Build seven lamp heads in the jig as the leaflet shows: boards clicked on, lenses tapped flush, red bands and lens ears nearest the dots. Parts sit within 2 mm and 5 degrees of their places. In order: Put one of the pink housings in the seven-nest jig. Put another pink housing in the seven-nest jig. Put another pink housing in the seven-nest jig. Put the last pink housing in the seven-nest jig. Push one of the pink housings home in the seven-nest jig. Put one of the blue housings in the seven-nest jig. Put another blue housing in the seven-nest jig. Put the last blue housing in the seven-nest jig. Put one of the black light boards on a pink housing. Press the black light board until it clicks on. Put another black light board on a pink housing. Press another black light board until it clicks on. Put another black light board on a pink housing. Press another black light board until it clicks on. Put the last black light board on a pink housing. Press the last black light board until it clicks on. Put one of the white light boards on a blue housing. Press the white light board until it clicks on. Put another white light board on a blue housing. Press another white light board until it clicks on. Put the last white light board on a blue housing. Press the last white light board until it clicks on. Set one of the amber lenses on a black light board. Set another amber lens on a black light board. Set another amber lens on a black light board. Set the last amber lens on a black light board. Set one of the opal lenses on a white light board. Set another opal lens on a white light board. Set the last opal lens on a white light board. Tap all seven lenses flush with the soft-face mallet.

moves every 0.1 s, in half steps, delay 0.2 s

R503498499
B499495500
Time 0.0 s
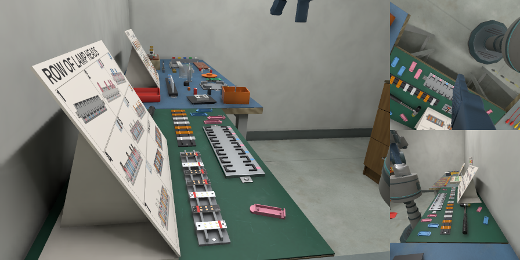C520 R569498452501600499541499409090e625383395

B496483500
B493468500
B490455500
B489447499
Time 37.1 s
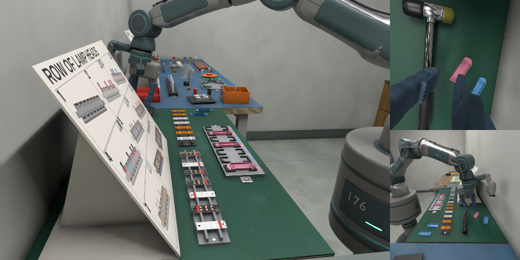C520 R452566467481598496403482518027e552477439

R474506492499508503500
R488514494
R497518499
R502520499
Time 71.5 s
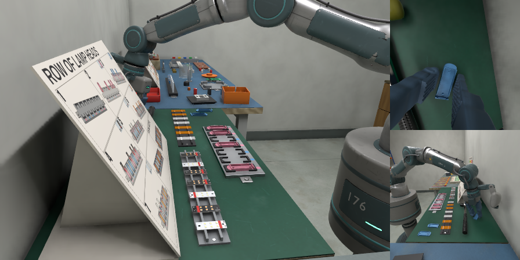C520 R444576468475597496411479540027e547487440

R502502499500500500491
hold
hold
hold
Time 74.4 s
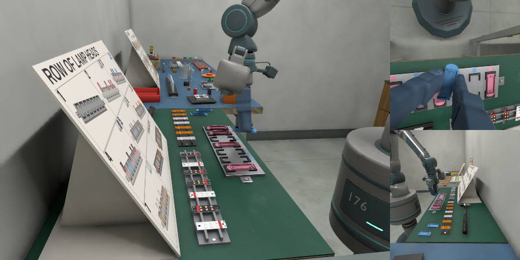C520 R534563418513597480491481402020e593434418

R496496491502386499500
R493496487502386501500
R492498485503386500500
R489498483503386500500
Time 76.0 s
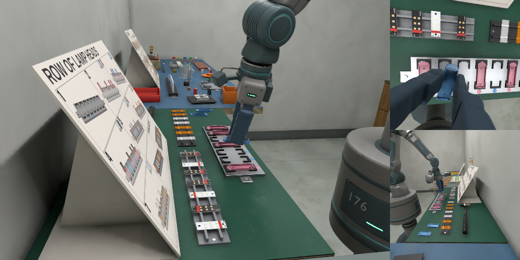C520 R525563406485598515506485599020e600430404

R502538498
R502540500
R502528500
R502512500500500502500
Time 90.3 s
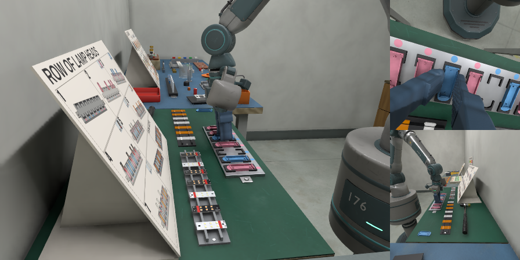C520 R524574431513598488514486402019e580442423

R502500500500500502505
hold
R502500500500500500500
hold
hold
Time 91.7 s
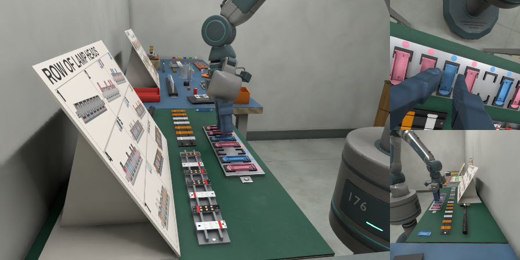C520 R523567434513598488514486402025e583440423

R481496627496502498500
R481500639496502496500
R480498639496504496500
R481498641496504498500
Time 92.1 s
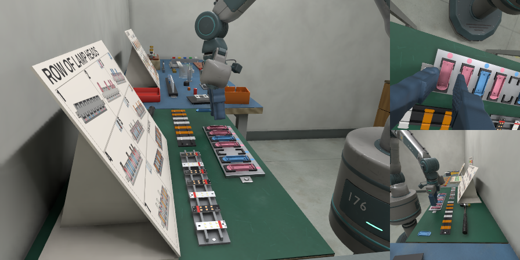C520 R519566458514598484512482402027e579446436

R481498641496504498500
R480498641496502498500
R480500625498502498500
R484500601
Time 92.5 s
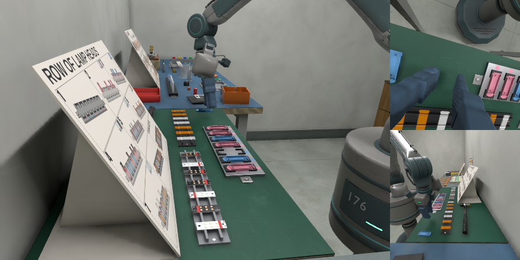C520 R515566484516597480509478403027e575454448

R490502568
R497508534502500500500
R500516510
R502522500
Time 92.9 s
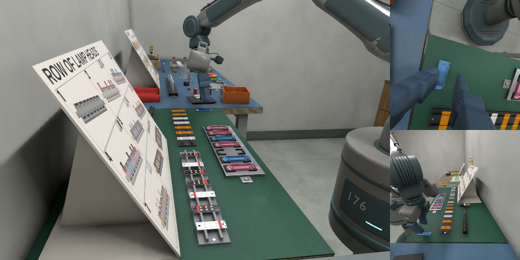C520 R512567503516596478508477403027e571467461

R502520498
hold
hold
hold
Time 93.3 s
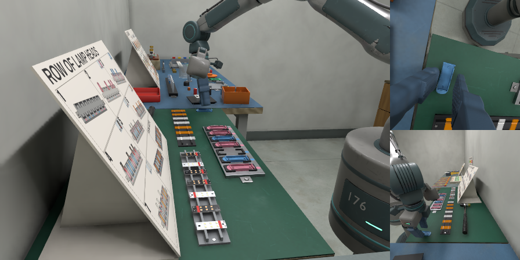C520 R512571503516596479508477403027e570470462

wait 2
R502508498
R504518498498498500500
R504524498
R504522500
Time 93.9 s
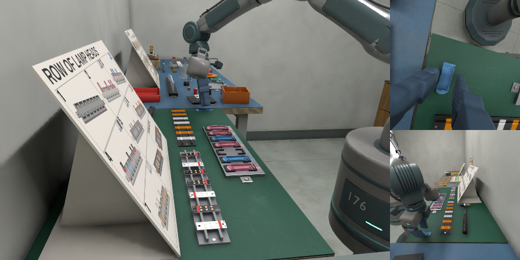C520 R512572503516596479508477403027e570470462

R502512500
hold
hold
R502502496500500500491
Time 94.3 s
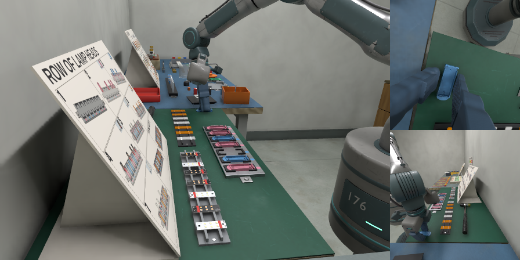C520 R512576503516596478509477403026e569472463

hold
hold
hold
hold
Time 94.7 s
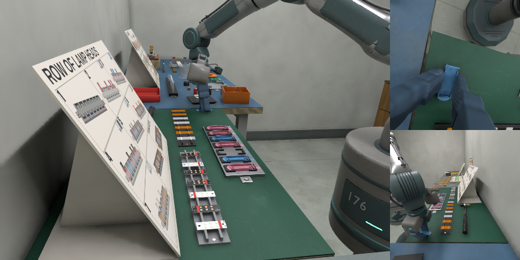C520 R512576503516596479509477403020e569472463

R504500498
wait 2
R504480498
R504460492
R507448472
R510452442
R516468405502498500500
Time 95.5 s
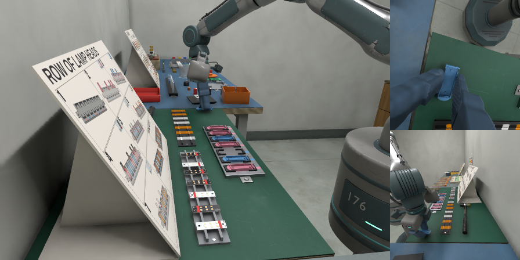C520 R512571502516596478509477403019e570468461

R519484375504498502500
R522496357504498502500
R524496353504498502500
R524496353
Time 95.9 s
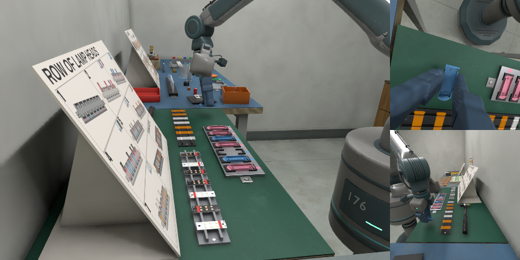C520 R515567485516597480510478403019e574457451

R524496351502498502500
R524498351504498502500
R523496351504498502500
R524496353502500502500
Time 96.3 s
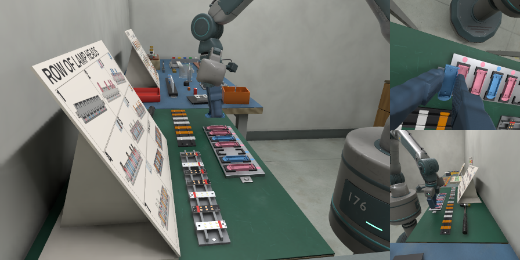C520 R520567451515598484512482402019e580443430

R523496355500500502500
R520498373500498502500
R515498399500498502500
R510506441
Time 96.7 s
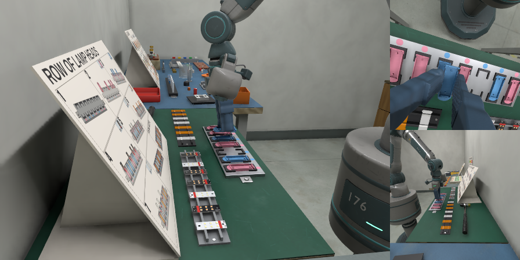C520 R524567425514598487513486402019e584439419

R505514472
R501522492
R500524498
R502516500
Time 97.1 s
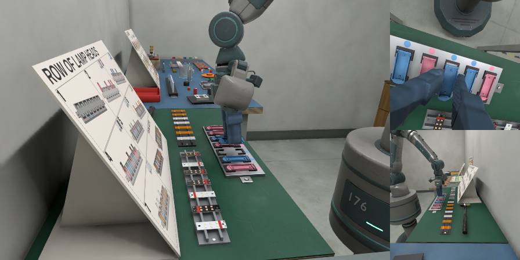C520 R526569410513598488514486402019e585438413

hold
hold
hold
R500500498
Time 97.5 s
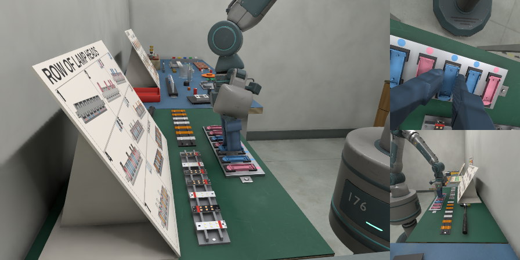C520 R526572410513598487514486402019e583439413

R500504498500502500500
R500506498
R502504500
R502502500
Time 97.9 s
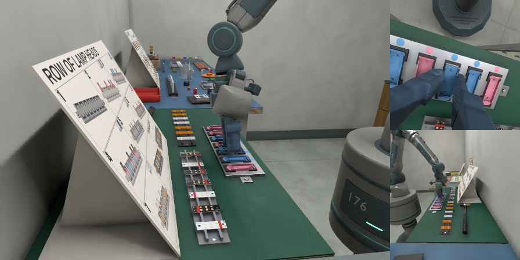C520 R526573410513598487513486402019e583439413

hold
R504498496
R506498497
R506500497
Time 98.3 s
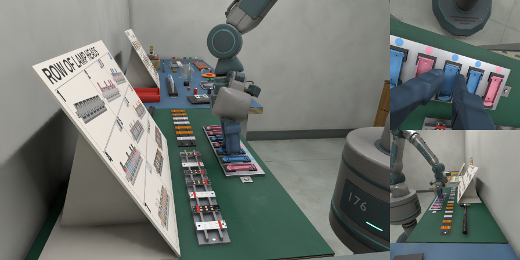C520 R526573410513598487513486402019e582440413

hold
R502500500
R502500500
hold
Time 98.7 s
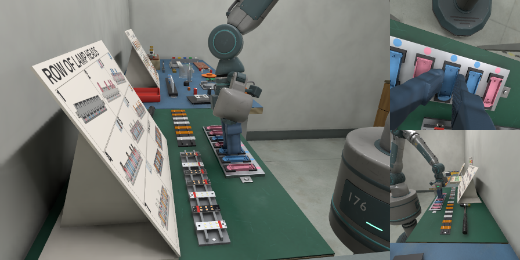C520 R526574410513598487513486402019e582440413

hold
R502498500500500502505
hold
hold
hold
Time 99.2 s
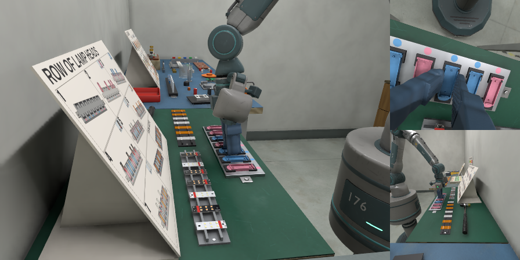C520 R526574410513598487513485402023e582439413

hold
R502494498
R502488498
R502474498
R500464496500496500530
